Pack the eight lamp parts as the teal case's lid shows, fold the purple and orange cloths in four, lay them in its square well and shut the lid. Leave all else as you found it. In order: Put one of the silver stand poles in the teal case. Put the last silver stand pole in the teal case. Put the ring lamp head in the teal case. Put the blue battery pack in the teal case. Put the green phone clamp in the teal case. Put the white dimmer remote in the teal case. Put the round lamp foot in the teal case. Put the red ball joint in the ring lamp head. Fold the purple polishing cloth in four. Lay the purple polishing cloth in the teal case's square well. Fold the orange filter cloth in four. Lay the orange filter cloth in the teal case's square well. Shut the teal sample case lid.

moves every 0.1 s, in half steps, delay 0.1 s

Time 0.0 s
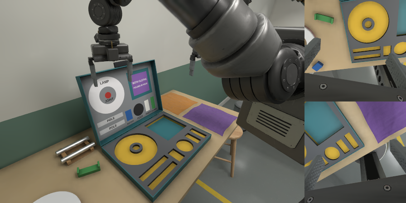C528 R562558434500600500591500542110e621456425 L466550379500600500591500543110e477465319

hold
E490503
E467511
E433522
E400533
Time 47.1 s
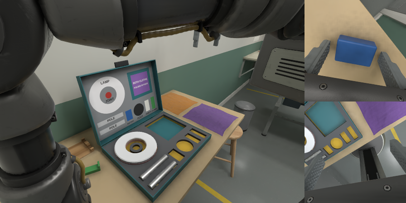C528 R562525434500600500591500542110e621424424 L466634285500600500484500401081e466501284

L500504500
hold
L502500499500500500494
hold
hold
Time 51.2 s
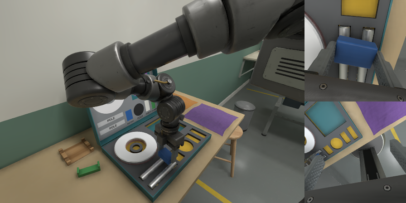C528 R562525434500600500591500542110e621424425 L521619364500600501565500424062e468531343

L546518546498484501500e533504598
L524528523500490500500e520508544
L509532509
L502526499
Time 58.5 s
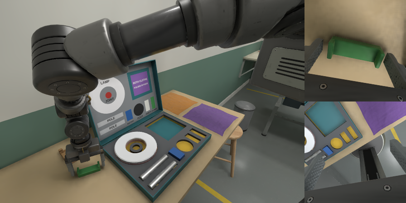C528 R562525434500600500591500542110e621424425 L438634355500600500591500541102e461518320

L500500500500500500495
hold
L500498500500500500495
hold
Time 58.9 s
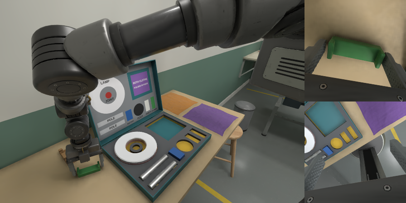C528 R562525434500600500591500542110e621424425 L438634355500600500591500541089e461519320

L500498500500500500495
hold
L501500502500500500495
hold
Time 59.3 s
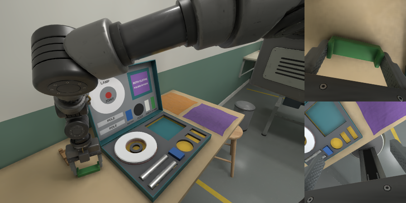C528 R562525434500600500591500542110e621424425 L438634355500600500591500541084e461518320

hold
hold
L502490499
L501480497
L499460498
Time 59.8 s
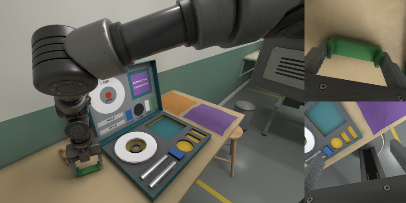C528 R562525434500600500591500542110e621424425 L438633355500600500591500541084e461518320

L502448499
L504436503
L512436505502504499500
L537446514502512499500
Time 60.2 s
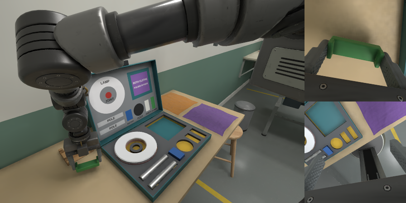C528 R562525434500600500591500542110e621424425 L438625355500600500591500541084e460513316

L570460523500520500500
L596478534500526500500e496486502
L608490539500528500500
L612498541500528500500
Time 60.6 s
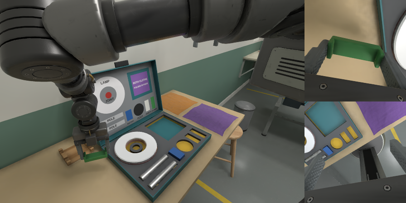C528 R562525434500600500591500542110e621424425 L449616359499600500595501531084e459508312

L612500541500528500500
L613500540499530498500
L613500540499530498500
L613500543500530500500
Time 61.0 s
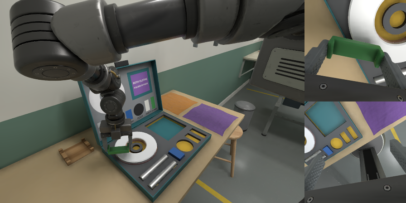C528 R562525434500600500591500542110e621424424 L470616366499600500599501512084e459511318

L613500543500528500500e509528575
L613500543500528500500e513528586
L609500545499528498500
L610500547499530498500
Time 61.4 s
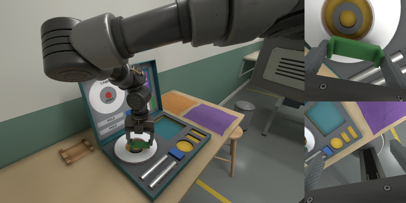C528 R562525434500600500591500542110e621424425 L492616375499600500600501493084e461516332

L608500548500530500500
L608502551500530500500
L608502551500530500500e553526617
L607502553500530500500e561508628
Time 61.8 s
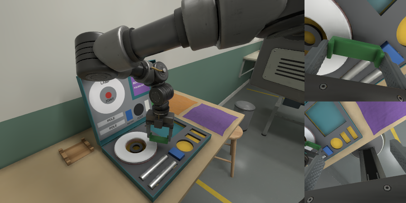C528 R562525434500600500591500542110e621424424 L514617385500600500596500472084e469524356

L608502555500530500500e571502630
L607504553500530500500e579494628
L607502553499530498500e589498616
L605502554500530500500
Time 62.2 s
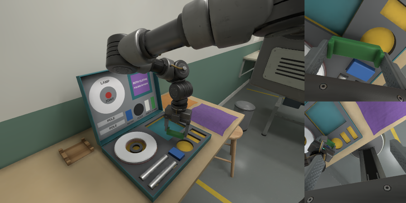C528 R562525434500600500591500542110e621424425 L532617394500600500590500456084e480524375

L607502553500530500500e599500596
L607504553500530500500e606492593
L600508550500530500500e602492578
L576516538500522500500
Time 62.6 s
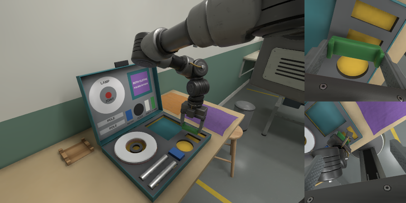C528 R562525434500600500591500542110e621424424 L552618404500600500579500439084e498524394

L546524522
L518530508
L505532502
L499528498
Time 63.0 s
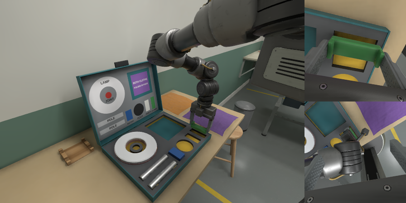C528 R562525434500600500591500542110e621424425 L563622409499600500573501431084e509526400

L498520501
L500510500500502500500
hold
hold
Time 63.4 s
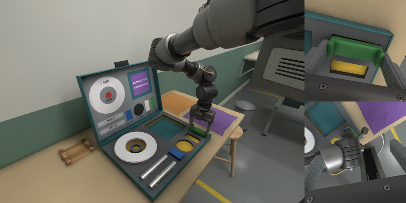C528 R562525434500600500591500542110e621424425 L563626409500600500572500431084e510529399

hold
L497500499
hold
L497502499
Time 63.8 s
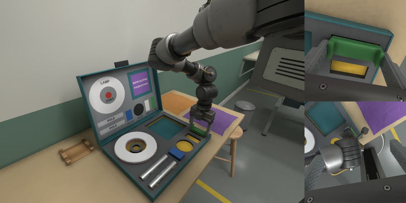C528 R562525434500600500591500542110e621424425 L563626409500600500572500431084e510529399

L500506500
L500508500
L500510500
L500510500
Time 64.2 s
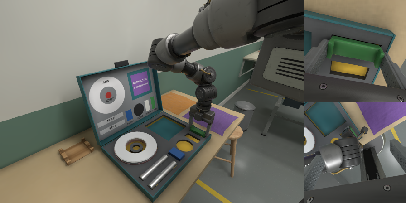C528 R562525434500600500591500542110e621424425 L563627409500600500572500431084e510529399

L500510500
L500508500
L500508500
hold
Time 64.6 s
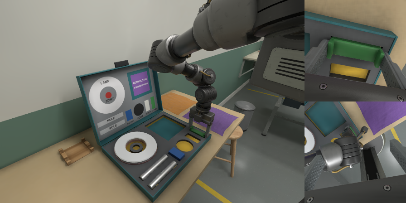C528 R562525434500600500591500542110e621424425 L563629409500600500572500431084e510531398

hold
L502502499500500500510
hold
hold
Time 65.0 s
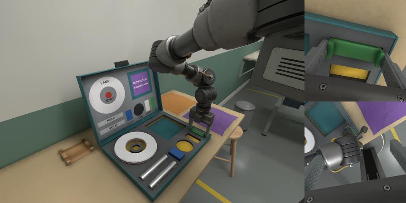C528 R562525434500600500591500542110e621424425 L563629409500600500572500431085e510531398

hold
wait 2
L499486498
L499472498
L497448499
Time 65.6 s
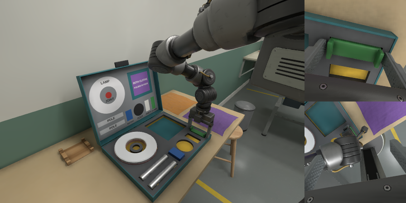C528 R562525434500600500591500542110e621424425 L563628409500600500572500431094e510530399

L494434497500498500500e484454513
L473430485500494500500e465448503
L449440469500488500503e443454483
L421458452500482500500e421466459
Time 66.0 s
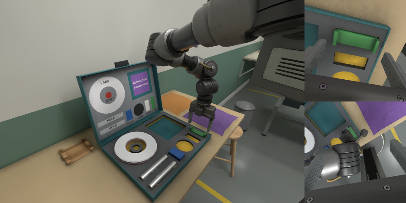C528 R562525434500600500591500542110e621424425 L561618408500600500573500432094e507523400

L406474445500480500500
L398482439500478500500
L398484439500478500500
L400482438500478500500
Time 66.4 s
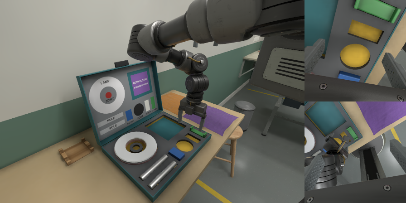C528 R562525434500600500591500542110e621424425 L545612399500600501581501441097e490518390

L401482440498478501500
L401482440498478501503e417468395
L400484438500478500500e425466384
L403484435500480500500
